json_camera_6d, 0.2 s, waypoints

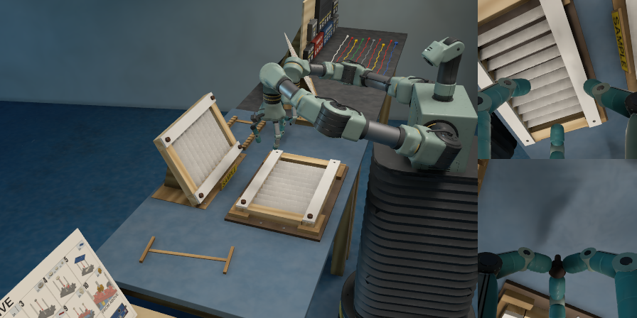R 220 -162 2236, 0 87 50, 94 17 -31, 14, tips 0 -16 132, 13 8 132, -13 7 132. L 112 -65 1832, 0 87 49, -97 -11 20, 68, tips 0 42 147, 37 -21 146, -36 -21 146. Base. Camera 1886, 0 -87 -50
{"right": {"position": [0.220, -0.162, 2.236], "rotation": [0.352, -0.467, 0.811, 0.936, 0.173, -0.306], "gripper": 0.014, "thumb": [0.000, -0.016, 0.132], "index": [0.013, 0.008, 0.132], "middle": [-0.013, 0.007, 0.132]}, "left": {"position": [0.112, -0.065, 1.832], "rotation": [-0.229, 0.479, -0.847, -0.974, -0.110, 0.200], "gripper": 0.068, "thumb": [0.000, 0.042, 0.147], "index": [0.037, -0.021, 0.146], "middle": [-0.036, -0.021, 0.146]}, "base": [0.000, 0.000, 0.000]}

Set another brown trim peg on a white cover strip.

{"right": {"position": [0.198, -0.128, 2.176], "rotation": [0.351, -0.465, 0.813, 0.936, 0.173, -0.305], "gripper": 0.000, "thumb": [0.000, -0.014, 0.131], "index": [0.009, 0.006, 0.130], "middle": [-0.009, 0.005, 0.130]}, "left": {"position": [0.112, -0.065, 1.832], "rotation": [-0.230, 0.486, -0.843, -0.973, -0.114, 0.199], "gripper": 0.068, "thumb": [0.000, 0.041, 0.147], "index": [0.037, -0.021, 0.146], "middle": [-0.036, -0.021, 0.146]}, "base": [0.000, 0.000, 0.000]}
